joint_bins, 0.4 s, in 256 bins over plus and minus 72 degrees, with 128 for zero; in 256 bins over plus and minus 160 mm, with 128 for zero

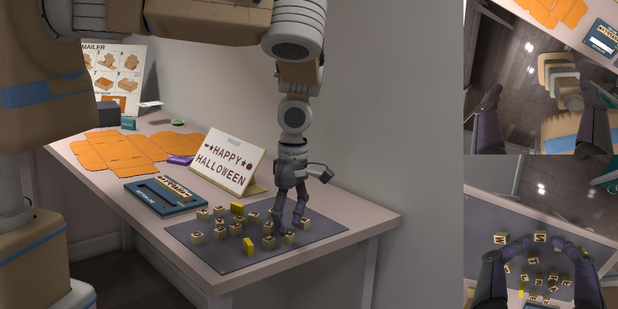R joints 85 77 -116 98 -58 -6 -59, 277 -515 42, 0 0 -100, -98 19 -1, 35, tips 0 -26 146, 0 26 146. L joints 134 31 -93 125 -83 41 -84, 282 202 368, 0 0 -100, 0 -100 0, 126, tips 0 75 146, 0 -74 147. Torso joints 567. Base. Camera -636 -821 515, 85 41 -32, 44 -90 1

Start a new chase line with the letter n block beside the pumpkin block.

127 127 128 127 130 128 128 68 128 130 128 128 125 128 128 128 128 128 128 128 128 255 128 128 128 128 128 128 128 128 128 128
